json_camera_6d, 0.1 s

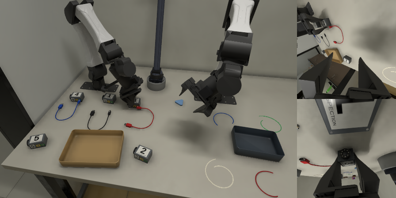R -78 15 848, 51 70 49, 10 -62 78, 40. L 145 11 654, -62 56 55, 63 77 -8, 75. Camera 565, 0 -78 -63
{"right": {"position": [-0.078, 0.015, 0.848], "rotation": [-0.853, 0.350, 0.387, 0.098, -0.620, 0.778], "gripper": 0.040}, "left": {"position": [0.145, 0.011, 0.654], "rotation": [0.467, -0.296, 0.833, 0.630, 0.773, -0.078], "gripper": 0.075}}

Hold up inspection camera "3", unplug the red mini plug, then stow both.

{"right": {"position": [-0.078, 0.015, 0.848], "rotation": [-0.854, 0.347, 0.387, 0.099, -0.621, 0.777], "gripper": 0.030}, "left": {"position": [0.144, 0.011, 0.654], "rotation": [0.470, -0.296, 0.832, 0.625, 0.777, -0.077], "gripper": 0.066}}
